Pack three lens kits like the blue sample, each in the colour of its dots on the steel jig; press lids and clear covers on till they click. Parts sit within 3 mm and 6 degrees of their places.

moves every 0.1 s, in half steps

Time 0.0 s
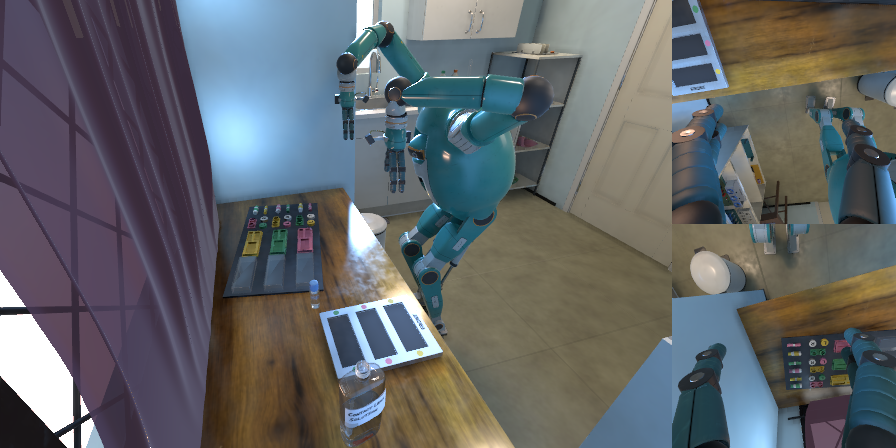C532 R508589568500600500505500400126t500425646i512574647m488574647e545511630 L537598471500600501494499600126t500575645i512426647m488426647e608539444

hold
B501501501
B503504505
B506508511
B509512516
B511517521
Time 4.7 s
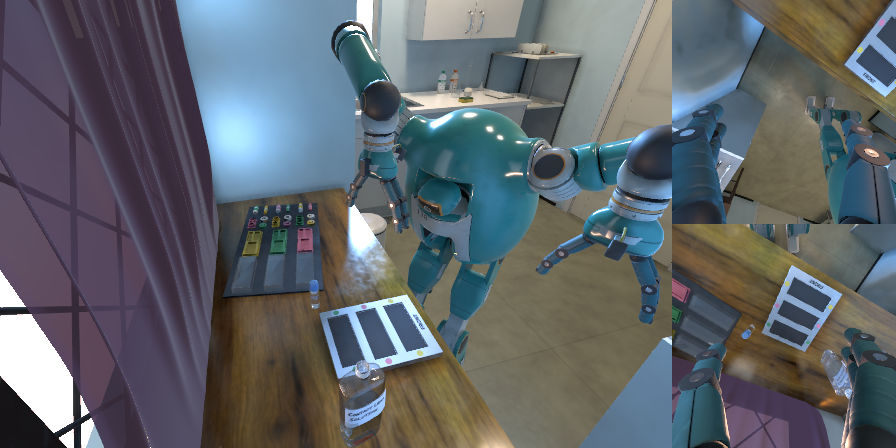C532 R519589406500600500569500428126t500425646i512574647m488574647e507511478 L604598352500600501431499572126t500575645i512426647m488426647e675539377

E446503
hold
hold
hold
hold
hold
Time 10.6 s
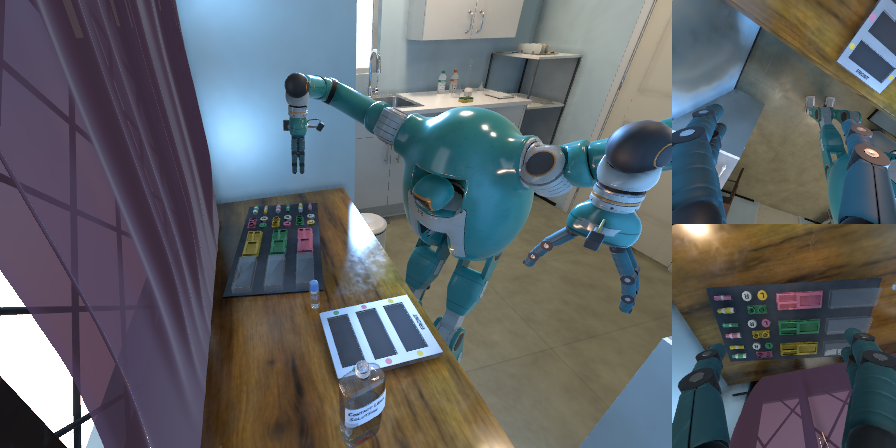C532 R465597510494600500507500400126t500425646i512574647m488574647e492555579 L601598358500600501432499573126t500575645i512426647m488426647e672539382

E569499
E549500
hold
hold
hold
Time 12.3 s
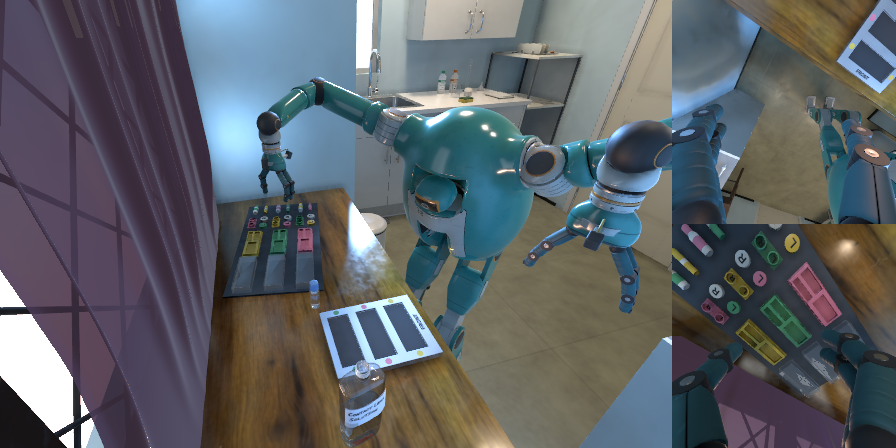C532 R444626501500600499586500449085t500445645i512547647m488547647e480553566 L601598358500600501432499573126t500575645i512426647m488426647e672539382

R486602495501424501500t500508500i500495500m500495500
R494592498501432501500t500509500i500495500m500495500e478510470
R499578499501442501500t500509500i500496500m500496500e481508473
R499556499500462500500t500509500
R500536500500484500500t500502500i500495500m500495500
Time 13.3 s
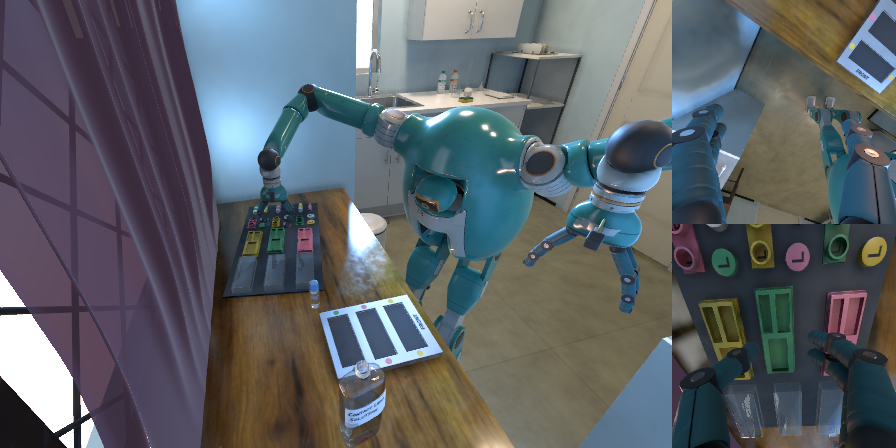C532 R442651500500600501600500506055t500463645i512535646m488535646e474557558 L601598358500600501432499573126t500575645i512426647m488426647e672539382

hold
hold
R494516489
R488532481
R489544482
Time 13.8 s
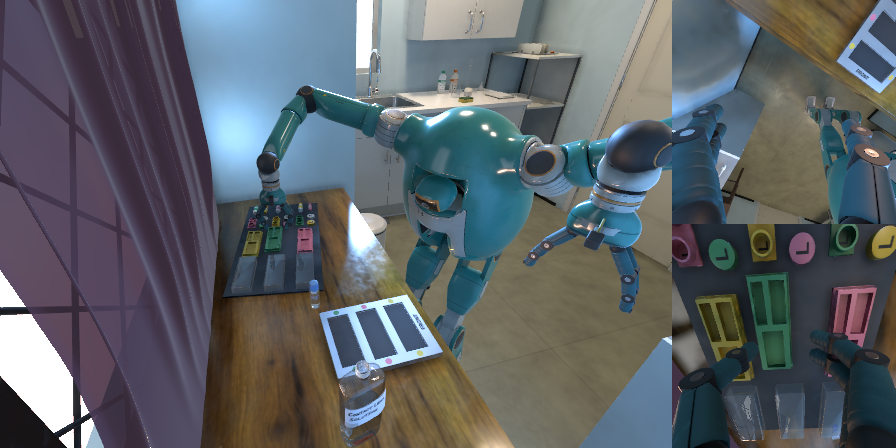C532 R441654498500600501600500506057t500462645i512536646m488536646e472558554 L601598358500600501432499573126t500575645i512426647m488426647e672539382

R492548491
R496542496
R500534500
R500522500
R500512500t500504500i500496500m500496500
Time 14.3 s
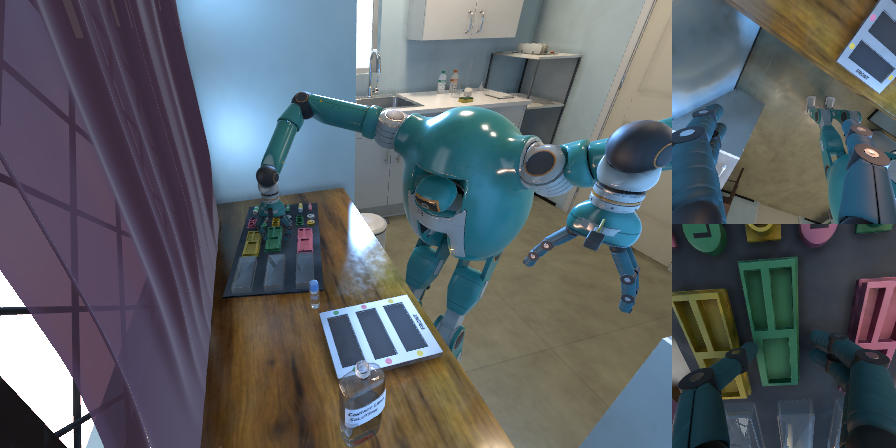C532 R439664496500600501600500506057t500462645i512536646m488536646e469562549 L601598358500600501432499573126t500575645i512426647m488426647e672539382

Rt500500501i500495500m500495500
hold
Ri500495500m500495500
Rt500501500i500496501m500496501
Ri500496500m500496500
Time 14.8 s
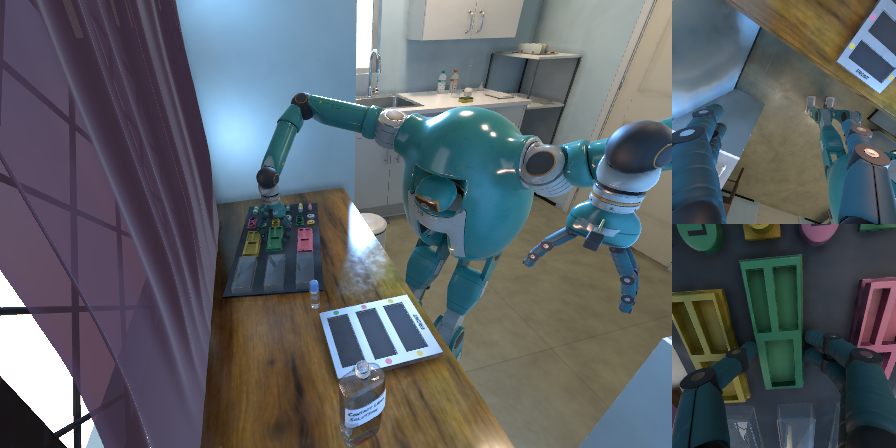C532 R440665496500600501600500506051t500462646i512530646m488530646e469562549 L601598358500600501432499573126t500575645i512426647m488426647e672539382

Ri500495500m500495500
Rt500499500i500495500m500495500
Ri500495500m500495500
Ri500495500m500501500
Rt500504499i500499499m500498499
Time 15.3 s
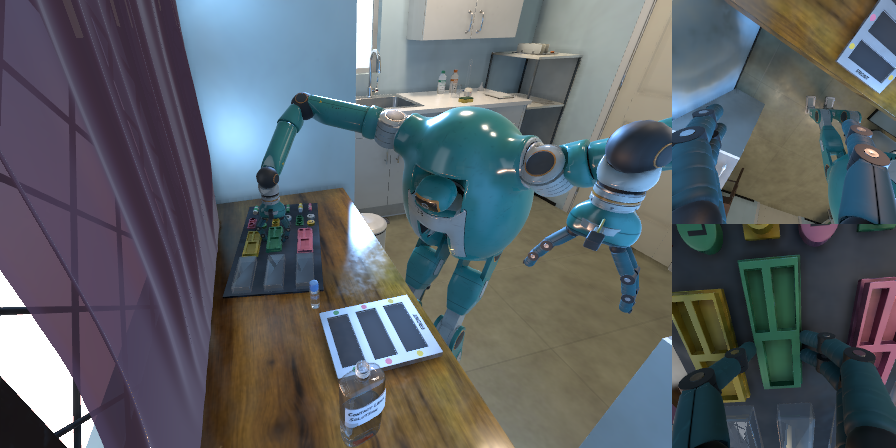C532 R440665496500600501600500506048t500460646i512524647m488526647e469562549 L601598358500600501432499573126t500575645i512426647m488426647e672539382

Rt500511498i500495498m500494498
Rt500516497i500491497m500489497
Rt500517497i500489497m500488497
R500496500i500488497m500487497
R500476500
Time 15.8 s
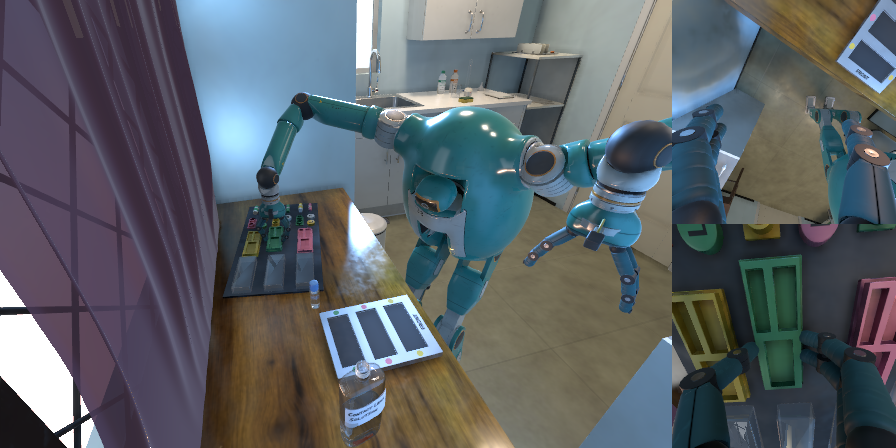C532 R440665496500600501600500506044t500463645i512525646m488525646e469562549 L601598358500600501432499573126t500575645i512426647m488426647e672539382

R504452498
R523438489500498500500i500488497
R547436475500496500500
R573444460499496499500e509476502
R595456448500496497500
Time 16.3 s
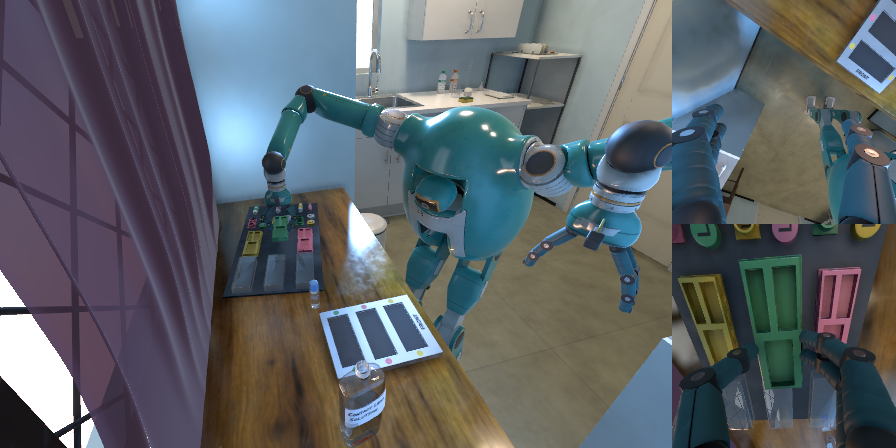C532 R449650491500600500600500508044t500463645i512524646m488525646e472557554 L601598358500600501432499573126t500575645i512426647m488426647e672539382

R604468437500496497500
R602476433500496497500
R599480427500494497500
R596484419500494497500e477492418
R588490412500496497500e478490398
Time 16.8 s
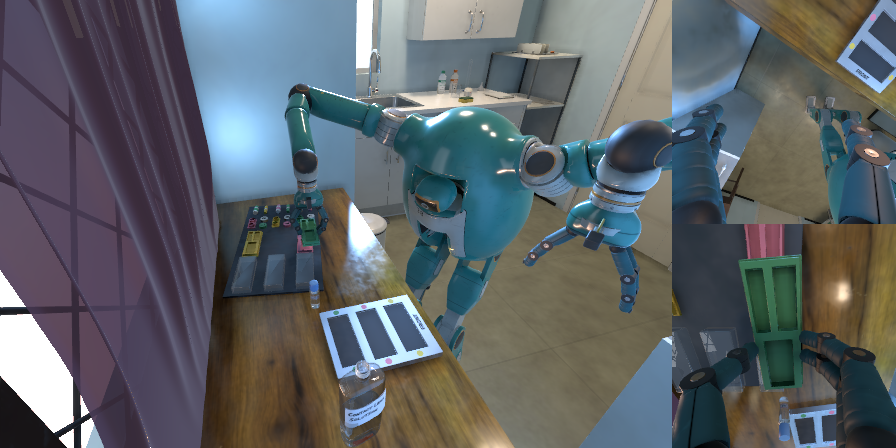C532 R477643471501600500599499513044t500463645i512524646m488525646e468554540 L601598358500600500432499573126t500575645i512426647m488426647e672539382

R582492407500496497500e485492385
R573496399500494497500e492498376
R562500394500494497500e501504375
R551502388e510506380
R542506383499496499500e520514381
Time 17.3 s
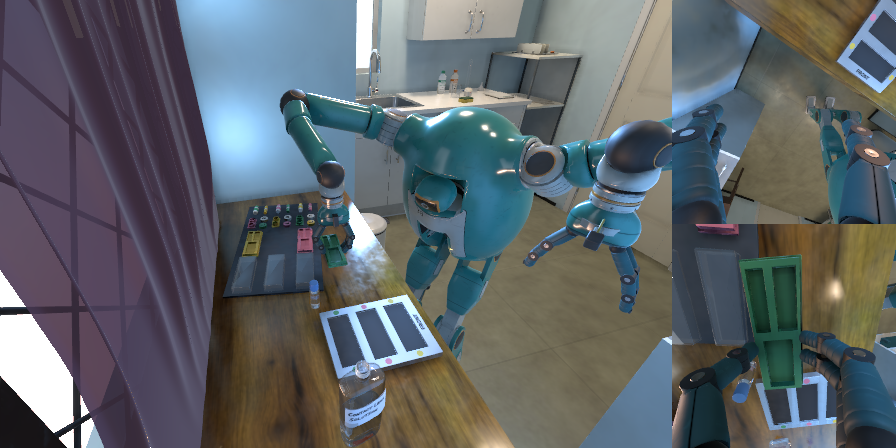C532 R496642443502600500599498517044t500463645i512524646m488525646e467554506 L601598358500600501432499573126t500575645i512426647m488426647e672539382

R532508379499494499500e527520388
R522514378499494499500e533528393
R514520376499496499500e539536398
R505520374499496499500e545542407
R498526375499494499500e555548407
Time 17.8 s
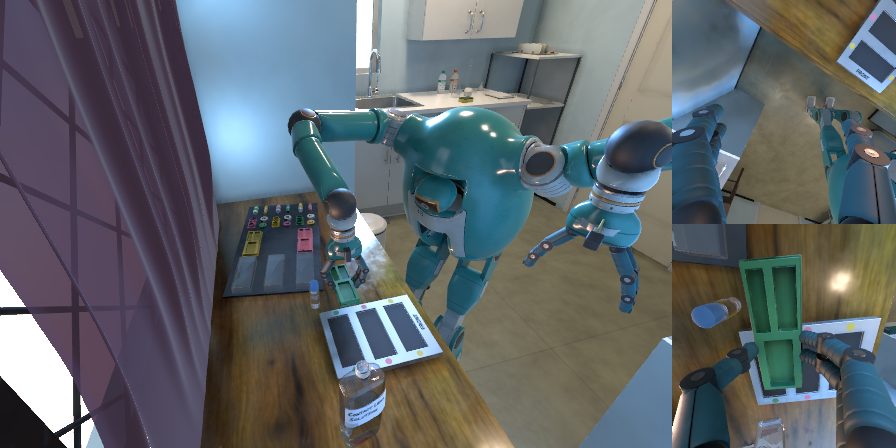C532 R502646409505600500598495521044t500463645i512524646m488525646e477562476 L601598358500600500432500573126t500575645i512426647m488426647e672539382

R493536381499494499500
R491546399497496500500
R489552418497496500500
R490546454
R493534483
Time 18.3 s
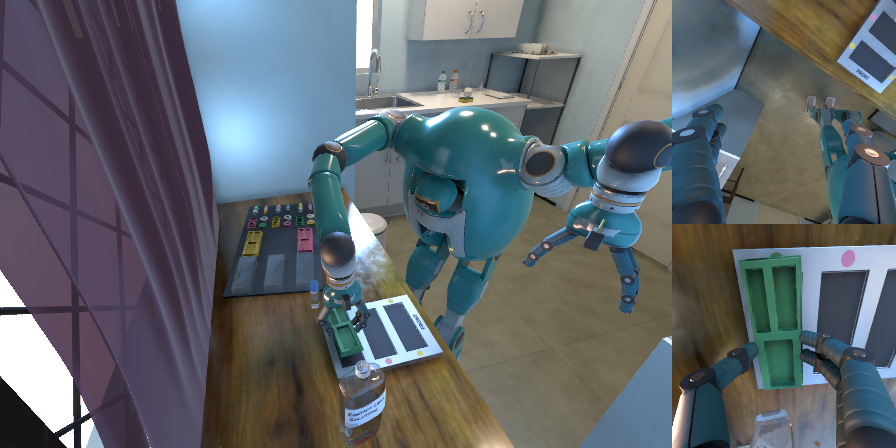C532 R501658385507600501597493525044t500463645i512524646m488525646e494579456 L601598357500600501432499573126t500575645i512426647m488426647e672539382

R494518498
R497510500
hold
R500502500499500501500
hold
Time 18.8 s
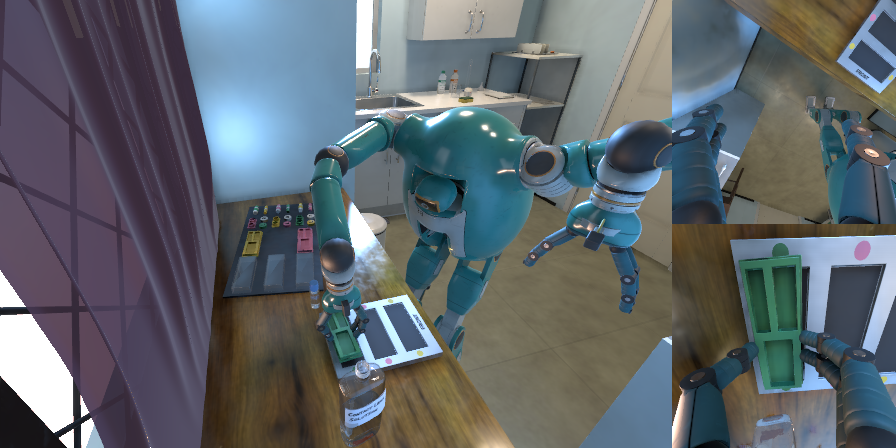C532 R501661384506600500597494525044t500463645i512524646m488525646e494580456 L601598358500600501432499573126t500575645i512426647m488426647e672539382

hold
R506502502500504500500
R514506505501508499500
R512508505
R504508501
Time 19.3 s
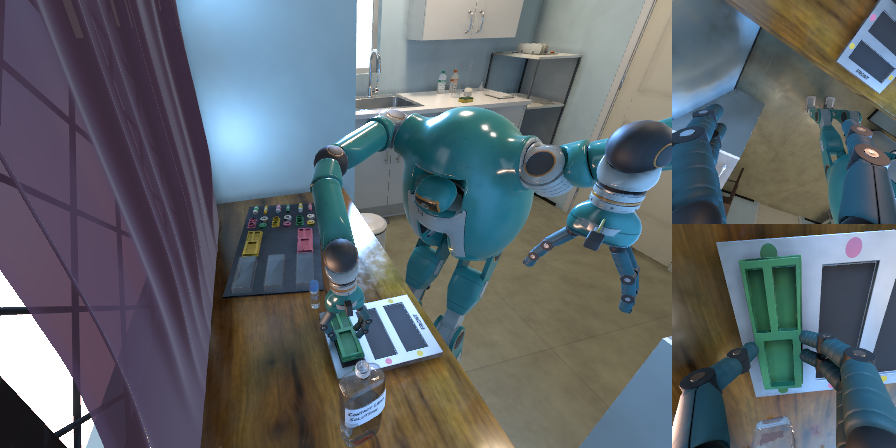C532 R503662385507600500597493522044t500463645i512524646m488525646e494580456 L601598358500600501432499573126t500575645i512426647m488426647e672539382

R496506502
R493504505499500501500
R496504504499500507500
R501502501502500513500
R503504500502500510500
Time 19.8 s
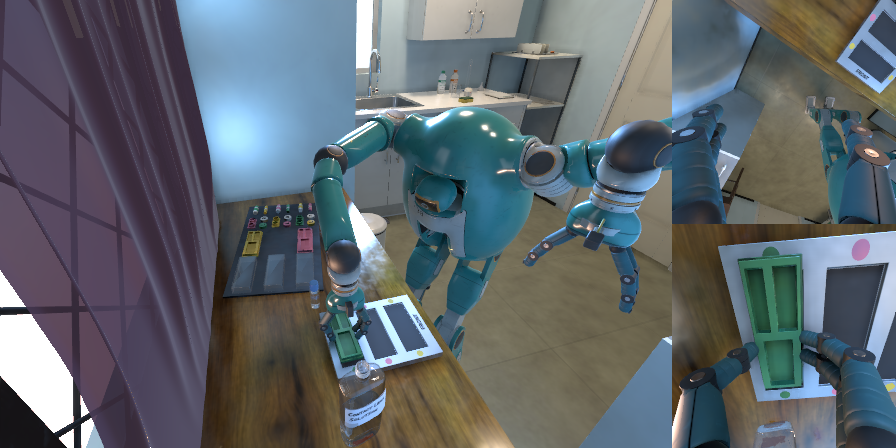C532 R502663386501600500598498522044t500463645i512524646m488525647e494580456 L601598358500600501432499573126t500575645i512426647m488426647e672539382

R501506499
hold
hold
hold
R500498500
R500492500
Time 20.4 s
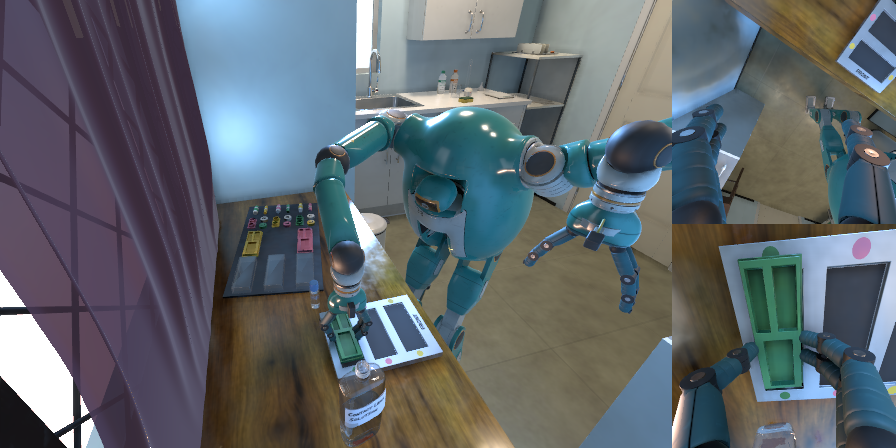C532 R502663386500600501598500522044t500463645i512524646m488525647e495579456 L601598358500600501432499573126t500575645i512426647m488426647e672539382

R500488500
R501486499
R503490497498500493500
R503496497498500487500
R500502497499500489500
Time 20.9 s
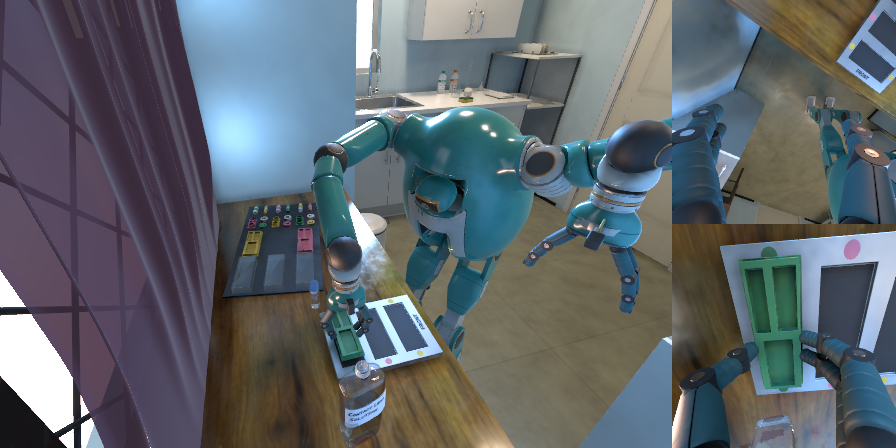C532 R503661385505600500598495522044t500463645i512524646m488525647e493579456 L601598358500600501432499573126t500575645i512426647m488426647e672539382

R500504500
hold
R500500500
hold
hold
R500504500497500500500
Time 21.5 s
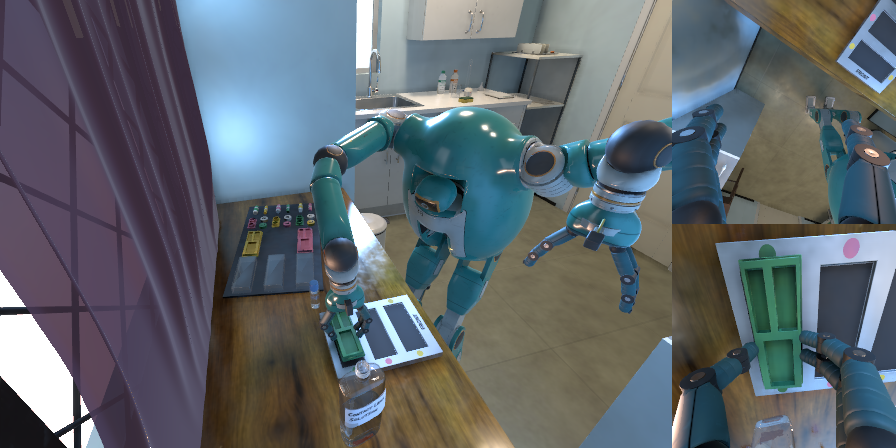C532 R503661385507600499597493522044t500463645i512524646m488525647e493580456 L601598358500600501432499573126t500575645i512426647m488426647e672539382

R499508501494500498500
R495508503
R493504505
R497504503499500507500
R501504501499500513500
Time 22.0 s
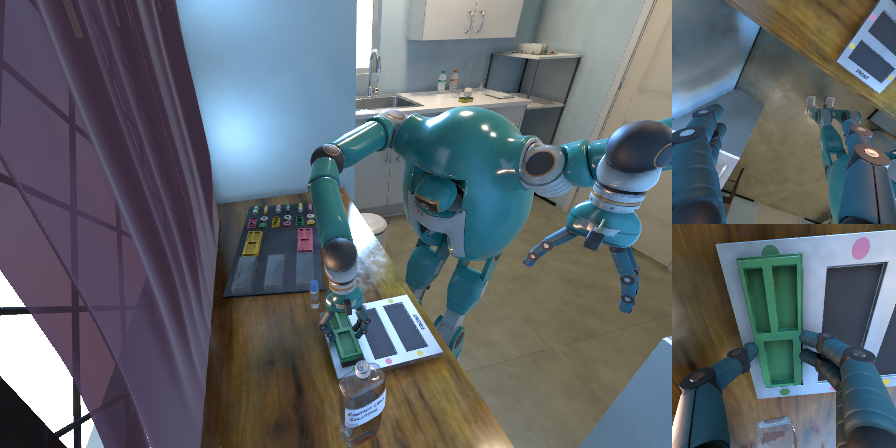C532 R502663386504600497598496522044t500463645i512524646m488525647e491580458 L601598358500600501432499573126t500575645i512426647m488426647e672539382

R503504500502500510500
R501506499
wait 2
R500504500t500512498i500491498m500490497
Rt500504499i500497499m500496499
Rt500499500i500501500m500501500
Rt500498500i500502500m500502500
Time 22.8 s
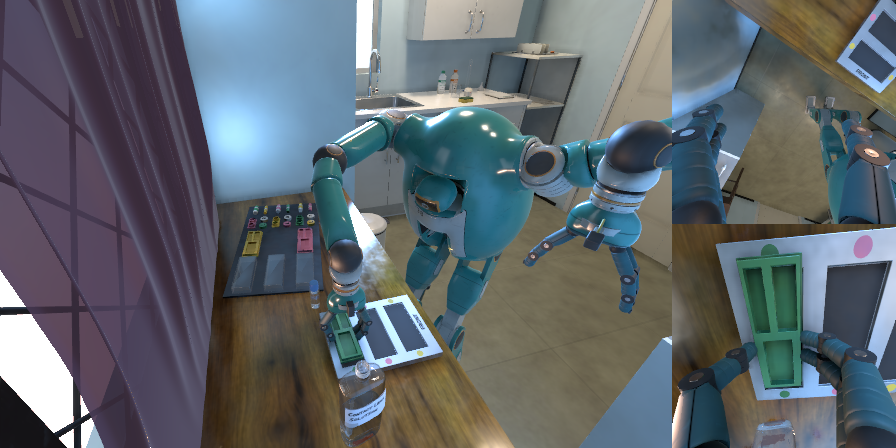C532 R502664386502600498598499522047t500461645i512525646m488526647e493580457 L601598358500600501432499573126t500575645i512426647m488426647e672539382

Rt500497500i500503500m500504500
Rt500497500i500504500m500504500
hold
Rt500499500i500503500
R500496500t500502500
R500474503500494500500t500505500m500501500
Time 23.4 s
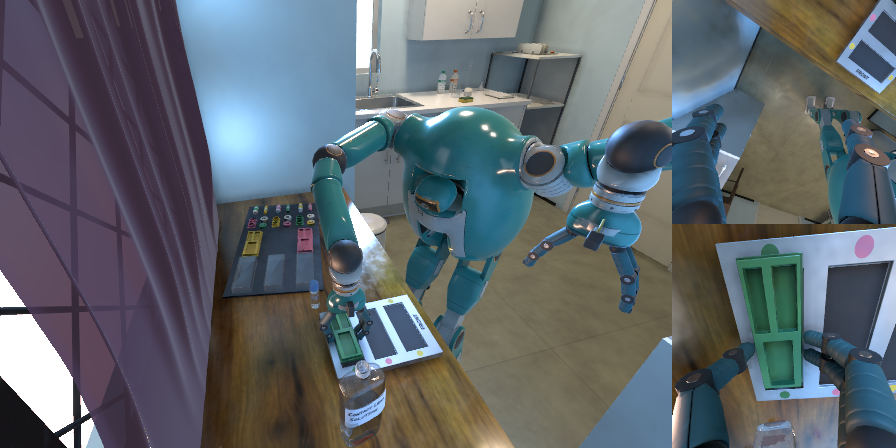C532 R502664386502600498598499522054t500459645i512529646m488530647e493580457 L601598358500600501432499573126t500575645i512426647m488426647e672539382

R498448506500482500500i500506501m500505500
R489428530500456500500m500506500
R480418559500430500500t500499500i500506500m500506500
R471426584500418500500t500499500
R466442601501414501500i500502500
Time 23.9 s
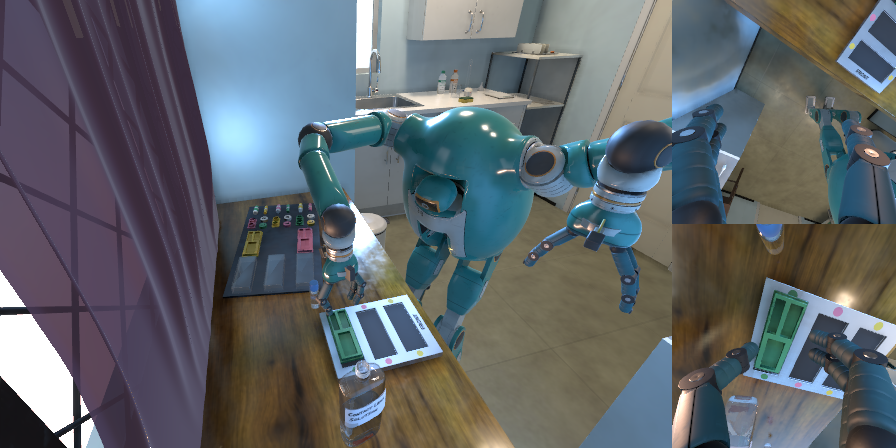C532 R498645397502600498577500564057t500462645i512536646m488536647e481566469 L601598358500600501432499573126t500575645i512426647m488426647e672539382

R463456611501412501500
R460466614503412500500e447466605
R460474617503414500500
R460480617501414501500
R460488617501414501500
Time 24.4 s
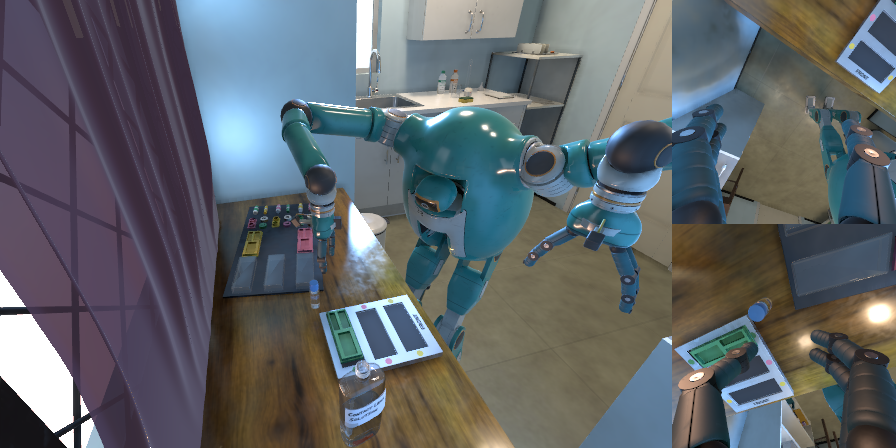C532 R487636428501600500505500600058t500462645i512537647m488537647e467558498 L601598358499600501432499573126t500575645i512426647m488426647e672539382

R459492619501414501500
R459496619500414500500
R462500618500412500500e502492619
R460506617501412501500
R460512614501414501500
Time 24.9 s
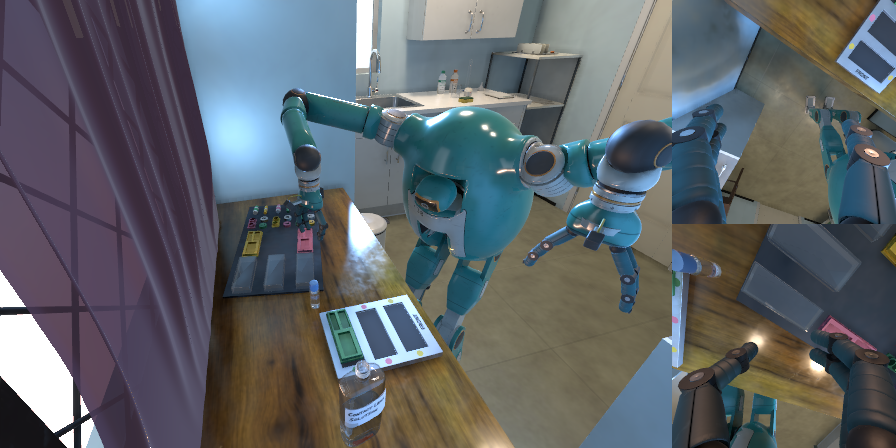C532 R476635461500600500430500571058t500462645i512537647m488537647e466556533 L601598358499600501432499573126t500575645i512426647m488426647e672539382

R462522616500414500500
R463532609500414500500
R470548591500420500500
R477558568500430500500
R487550539501456501500
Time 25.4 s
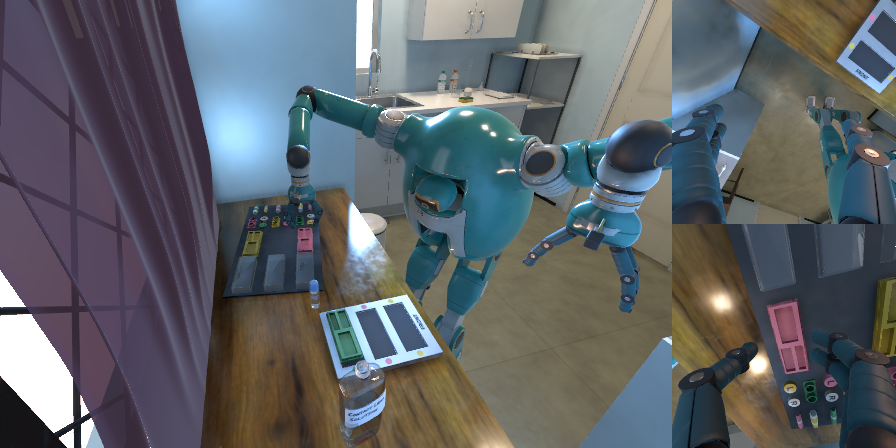C532 R467646488500600500400500504058t500462645i512537647m488537647e473558557 L601598358500600501432499573126t500575645i512426647m488426647e672539382

R494534513501480501500
R500518500500492500500
R501508499
hold
hold
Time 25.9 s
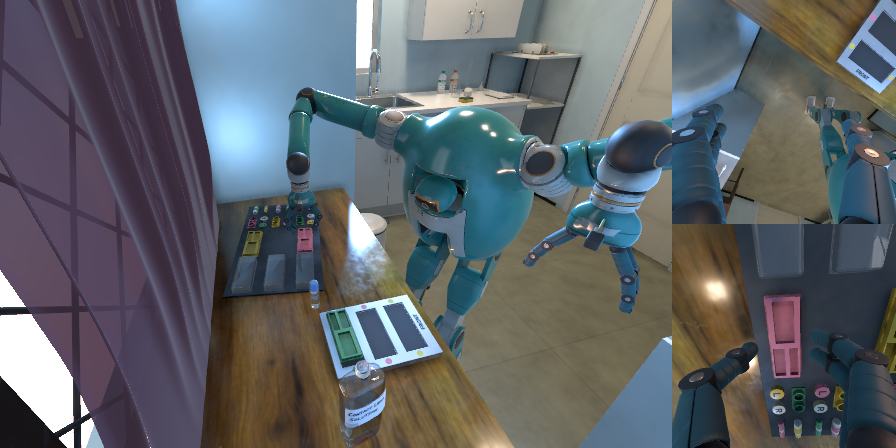C532 R466651490500600501400500494058t500462645i512537647m488537647e473560557 L601598358500600501432499573126t500575645i512426647m488426647e672539382

hold
R498516514
R498532530
R499542528
R500546518
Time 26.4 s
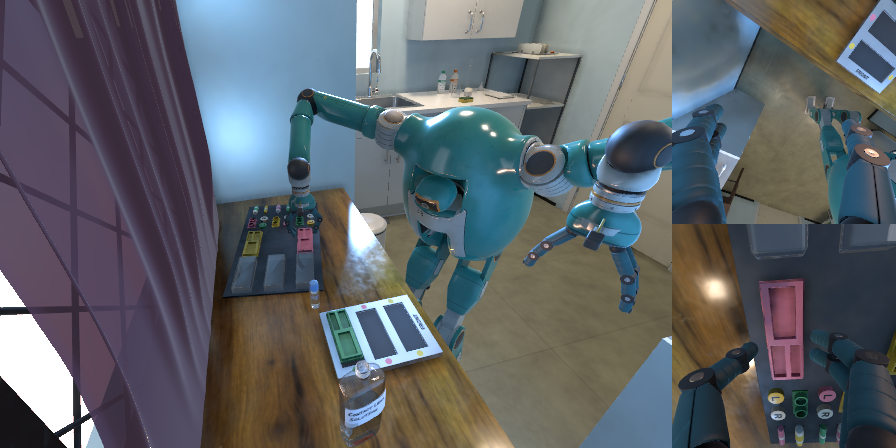C532 R466658495500600501400500494058t500462645i512537647m488537647e474561558 L601598358500600501432499573126t500575645i512426647m488426647e672539382

R499544507e492506488
R499534501
R499520499
R501512501t500504500i500496500m500496500
Rt500505500i500495500m500495500
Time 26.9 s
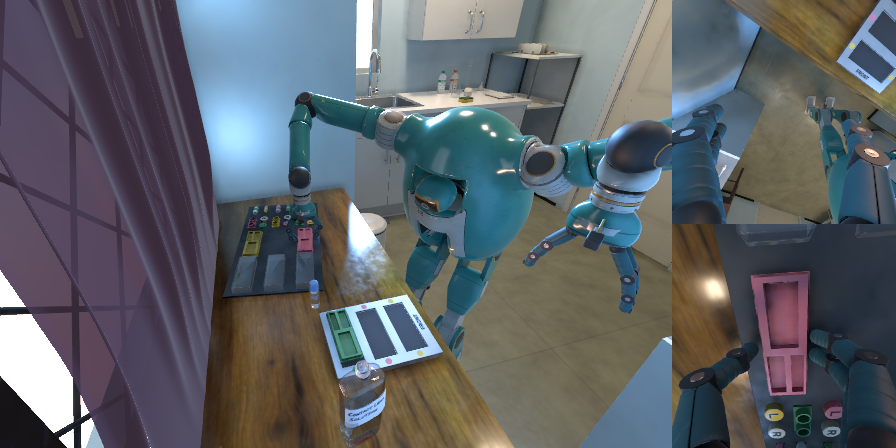C532 R466665495500600501400500494054t500464645i512535647m488535647e472563556 L601598358500600501432499573126t500575645i512426647m488426647e672539382

R500502500i500495500m500495500
Rt500505500i500495500m500495500
Rt500505500i500495500m500495500
Rt500499500i500499500m500501500
Rt500505499i500496499m500496499
Rt500511497i500491498m500491498
R500496500t500516496i500488497m500487497
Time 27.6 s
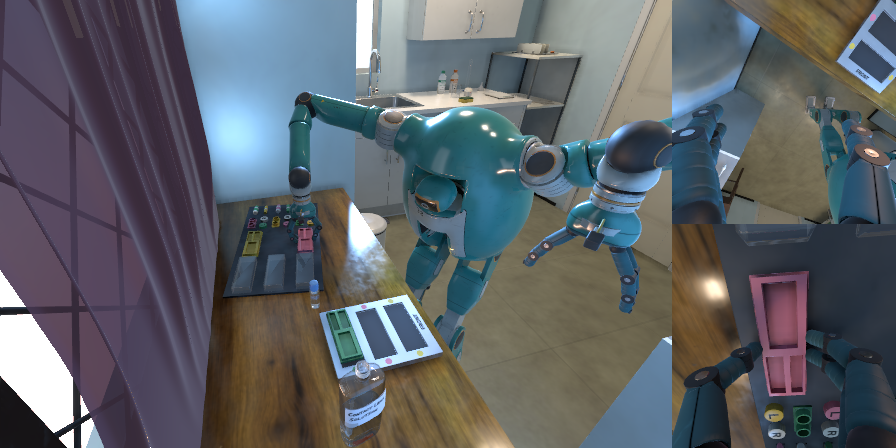C532 R466665495499600501400500494046t500468645i512531647m488531647e472563556 L601598358500600501432499573126t500575645i512426647m488426647e672539382

R500476500
R501454496t500515496i500488497m500487497
R510438480500498500500
R520432459500496500500
R534440431500496503500
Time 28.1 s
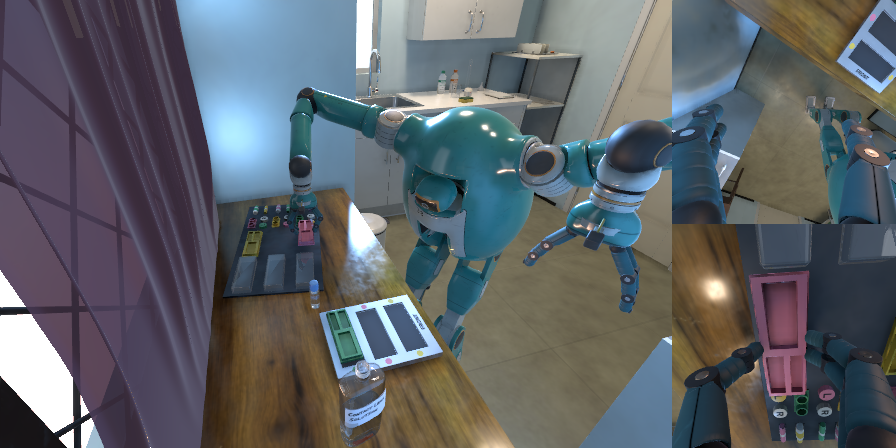C532 R468653491499600500400499493044t500469645i512530646m488530646e473559557 L601598358500600501432499573126t500575645i512426647m488426647e672539382

R547452408500496503500
R553466398500494500500e463498406
R555476396500494500500
R554482393499496501500
R556486392499496501500
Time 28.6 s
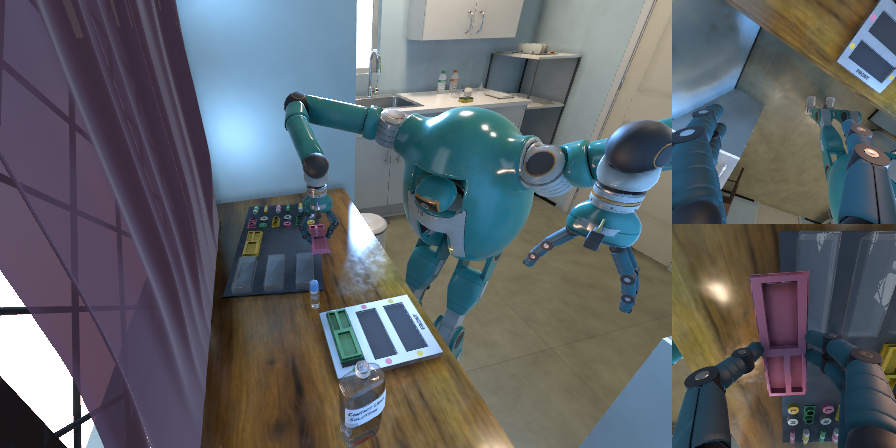C532 R482643463497600500401497488044t500469645i512530646m488530646e465560531 L601598358500600501432499573126t500575645i512426647m488426647e672539382

R556492392499494501500e493508379
R556496392499494501500e504504378
R554500393499496501500e515508377
R554502393499496501500e524510382
R556506392499494501500e532512389
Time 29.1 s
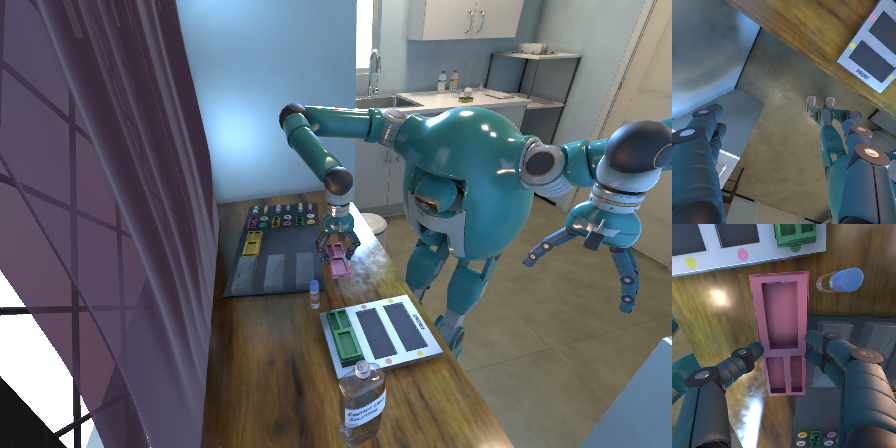C532 R498643433496600499401496484044t500469645i512530646m488530646e467562497 L601598358500600501432499573126t500575645i512426647m488426647e672539382

R556510392496494502500
R554516393496496502500
R554522393497496503500
R553530395499494501500
R551538401499494501500
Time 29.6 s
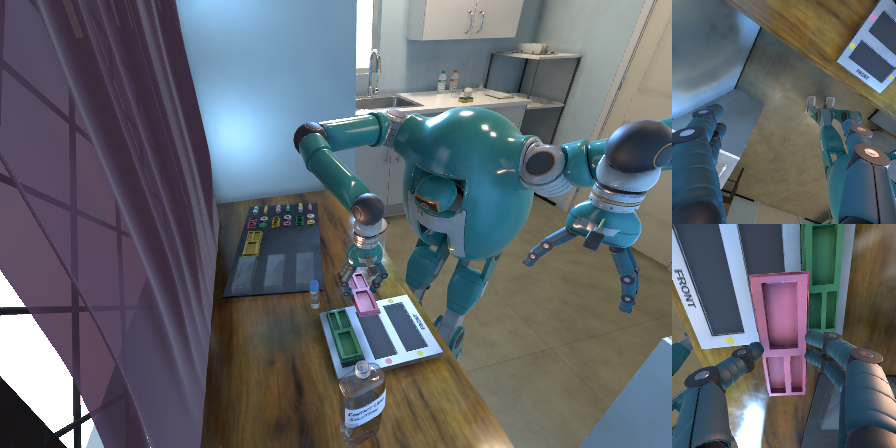C532 R513648403495600499402495479044t500469645i512530646m488530646e482570468 L601598358500600500432499573126t500575645i512426647m488426647e672539382

R542548417496496502500
R530556439496496502500
R514548467
R502532489
R499518499
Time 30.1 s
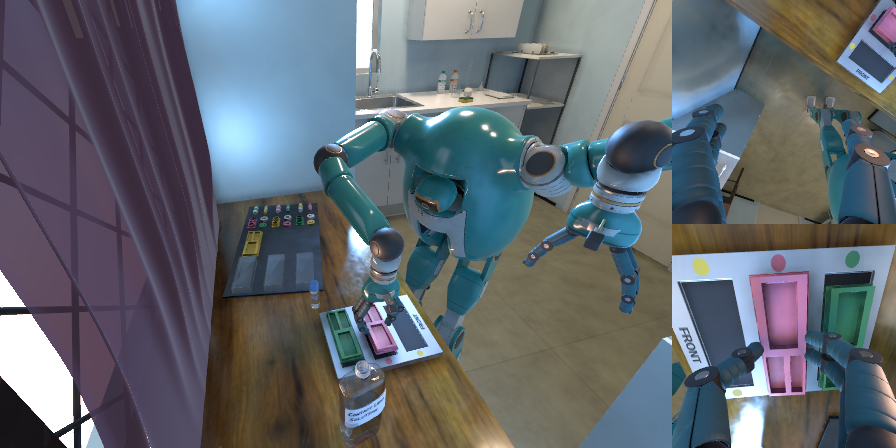C532 R520660389495600498403494477044t500469645i512530646m488530646e494580456 L601598358500600501432499573126t500575645i512426647m488426647e672539382

R500510500
hold
hold
hold
R499506499499500501500
R499512499500500503500
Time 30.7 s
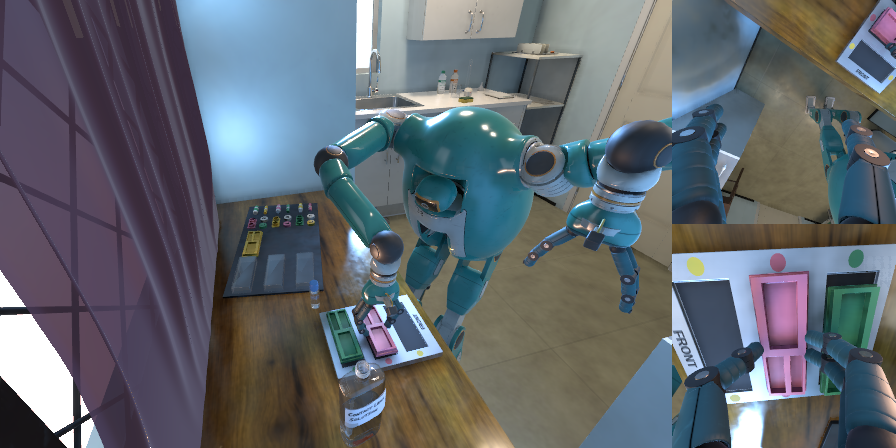C532 R520662389494600497403494477044t500469645i512530646m488530646e494581456 L601598358500600501432499573126t500575645i512426647m488426647e672539382

R502510504
R505504507
R500502503505502494500
R497504500508500488500
R499506499505500491500
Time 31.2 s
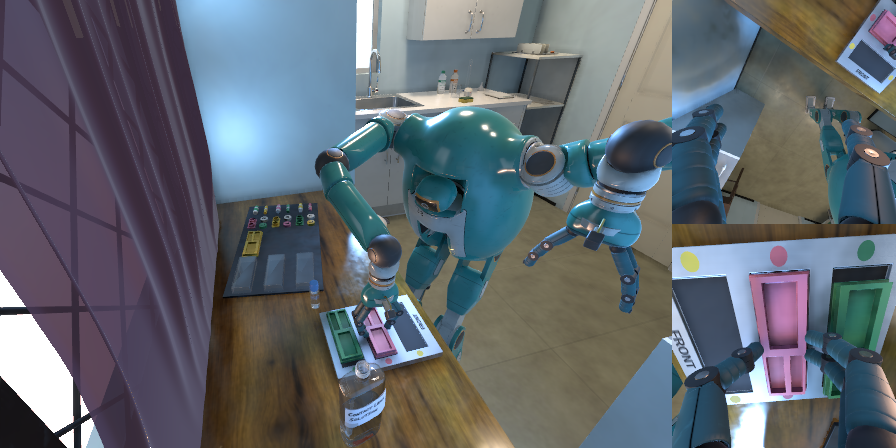C532 R520663390498600500403498477044t500469645i512530646m488530646e494583456 L601598358500600501432499573126t500575645i512426647m488426647e672539382

R499504499
R500502500
hold
hold
Rt500508499i500494499m500494499
Rt500500501i500499500m500499500
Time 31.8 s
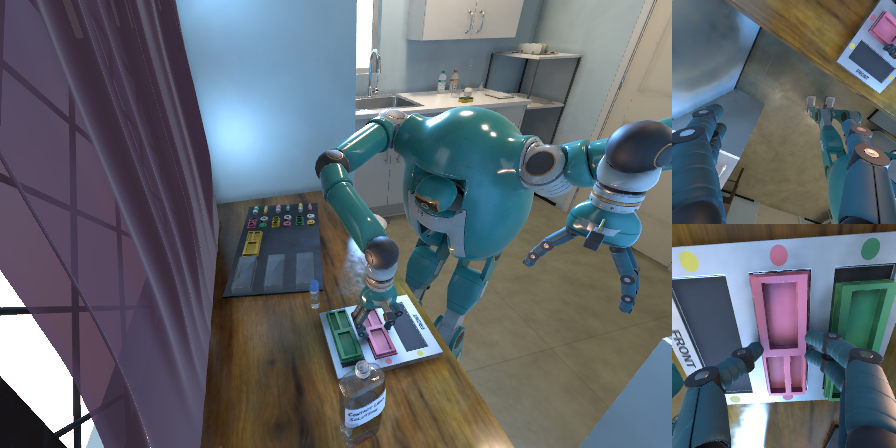C532 R520664390499600501403499477045t500468645i512530646m488531646e494583456 L601598358500600501432499573126t500575645i512426647m488426647e672539382

Rt500498500i500502500m500502500
Rt500497500i500503500m500503500
Rt500497500i500503500m500503500
hold
Rt500498500i500502500m500502500
Rt500498500i500502500m500502500
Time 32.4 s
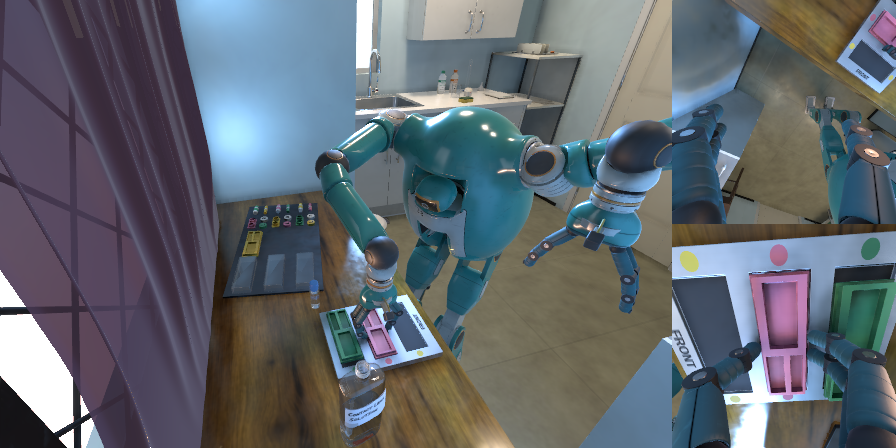C532 R520664390499600501403499477051t500465645i512534646m488534646e494583456 L601598358500600501432499573126t500575645i512426647m488426647e672539382

R500488500t500498500i500502500m500502500
R499464499t500498500m500502500
R481438507t500499500m500501500
R453426523500502500500e462444531
R426428538500504500500t500498500i500502500m500501500e446446549
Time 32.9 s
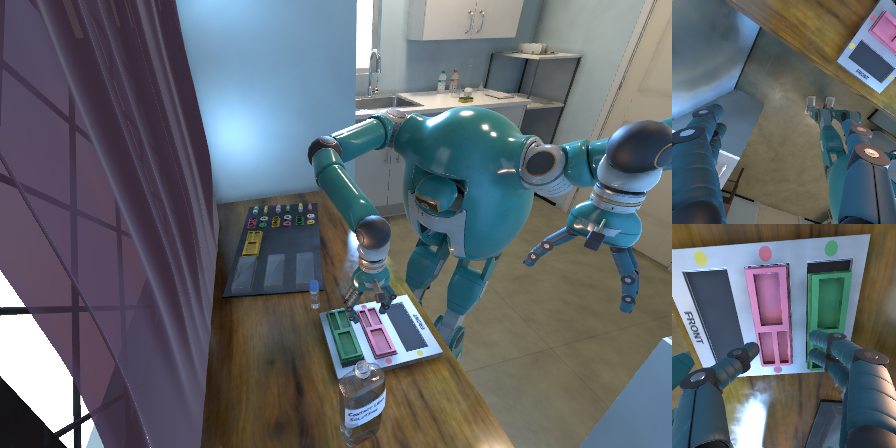C532 R513650393499600500402499478055t500464645i512535646m488535646e490575460 L601598358499600501432499573126t500575645i512426647m488426647e672539382

R408440549500504500500
R397454559501504499500
R393462560501504499500m500501500
R395472564503504500500
R396476569501506501500
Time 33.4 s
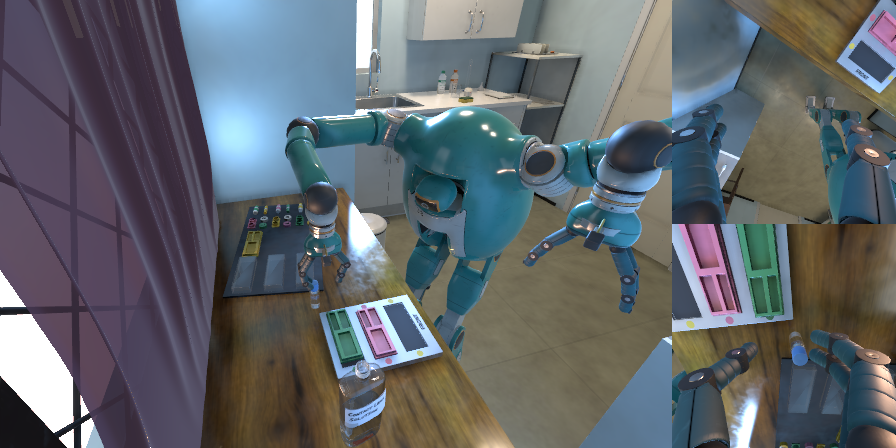C532 R485639410499600501402499482057t500462645i512537646m488536646e474567480 L601598358500600501432499573126t500575645i512426647m488426647e672539382

R395480573
R398484578500504500500
R403488582501504499500e474486581
R404492584501504499500
R407494586500504500500
